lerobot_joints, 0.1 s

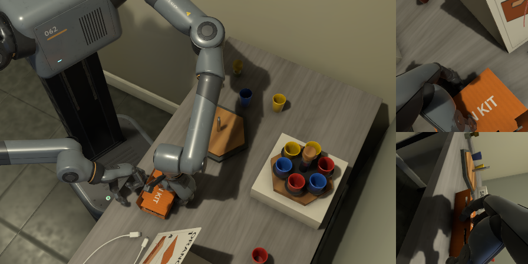R joints 9 61 -52 126 31 -25 -34, 469 -96 37, 60 8 -79, 0 100 10, 45, tips 16 5 121, 27 87 122, 6 44 75, -13 41 67. L joints 76 28 -87 65 -99 73 -102, 532 -14 34, -50 -16 -85, -76 -38 52, 50, tips 17 -14 124, 27 -80 124, 6 -80 124, -16 -80 121. Torso joints 698. Camera 1038 -282 1307, -41 31 -86, 62 78 -2
{"right_j1.pos": 9.3, "right_j2.pos": 60.8, "right_j3.pos": -51.6, "right_j4.pos": 126.1, "right_j5.pos": 31.1, "right_j6.pos": -24.9, "right_j7.pos": -34.2, "right_grip.pos": 46, "right_thumb_x.pos": 16.5, "right_thumb_y.pos": 4.5, "right_thumb_z.pos": 121.5, "right_index_x.pos": 27.3, "right_index_y.pos": 87.5, "right_index_z.pos": 122.2, "right_middle_x.pos": 5.6, "right_middle_y.pos": 43.8, "right_middle_z.pos": 75.0, "right_ring_x.pos": -13.1, "right_ring_y.pos": 40.5, "right_ring_z.pos": 66.7, "left_j1.pos": 75.6, "left_j2.pos": 28.0, "left_j3.pos": -86.9, "left_j4.pos": 64.7, "left_j5.pos": -98.8, "left_j6.pos": 73.2, "left_j7.pos": -102.4, "left_grip.pos": 52, "left_thumb_x.pos": 16.8, "left_thumb_y.pos": -13.8, "left_thumb_z.pos": 123.6, "left_index_x.pos": 26.6, "left_index_y.pos": -80.4, "left_index_z.pos": 124.0, "left_middle_x.pos": 5.6, "left_middle_y.pos": -80.3, "left_middle_z.pos": 124.4, "left_ring_x.pos": -15.6, "left_ring_y.pos": -80.2, "left_ring_z.pos": 121.0, "t1.pos": 698.0}

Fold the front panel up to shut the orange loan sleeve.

{"right_j1.pos": 9.4, "right_j2.pos": 60.5, "right_j3.pos": -51.5, "right_j4.pos": 125.8, "right_j5.pos": 31.0, "right_j6.pos": -25.0, "right_j7.pos": -34.1, "right_grip.pos": 47, "right_thumb_x.pos": 16.6, "right_thumb_y.pos": 4.7, "right_thumb_z.pos": 121.4, "right_index_x.pos": 27.3, "right_index_y.pos": 89.5, "right_index_z.pos": 123.2, "right_middle_x.pos": 5.6, "right_middle_y.pos": 43.8, "right_middle_z.pos": 75.1, "right_ring_x.pos": -13.2, "right_ring_y.pos": 40.5, "right_ring_z.pos": 66.8, "left_j1.pos": 76.0, "left_j2.pos": 27.9, "left_j3.pos": -87.5, "left_j4.pos": 65.7, "left_j5.pos": -100.0, "left_j6.pos": 72.9, "left_j7.pos": -100.7, "left_grip.pos": 51, "left_thumb_x.pos": 16.8, "left_thumb_y.pos": -13.8, "left_thumb_z.pos": 122.6, "left_index_x.pos": 26.6, "left_index_y.pos": -78.5, "left_index_z.pos": 125.0, "left_middle_x.pos": 5.6, "left_middle_y.pos": -80.3, "left_middle_z.pos": 124.4, "left_ring_x.pos": -15.7, "left_ring_y.pos": -80.5, "left_ring_z.pos": 121.0, "t1.pos": 698.0}
